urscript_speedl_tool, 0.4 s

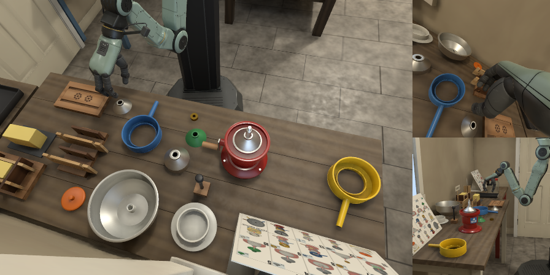R -344 639 545, -6 100 -6, -50 -8 -86, 46, tips 20 24 149, 31 89 150, 8 88 150, -14 48 79. Base. Camera 847, -6 88 46, 100 6 0

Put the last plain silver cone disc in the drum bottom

speedl(in_tool([-0.168, -0.039, 0.147, 0.03, -0.05, 0.26]), a=5)
rq_move(152)
set_thumb([0.000, 0.000, 0.000])
set_index([0.000, 0.000, 0.000])
set_middle([0.000, 0.000, 0.000])
set_ring([0.000, 0.000, 0.000])
set_base([0.000, 0.000, 0.000])
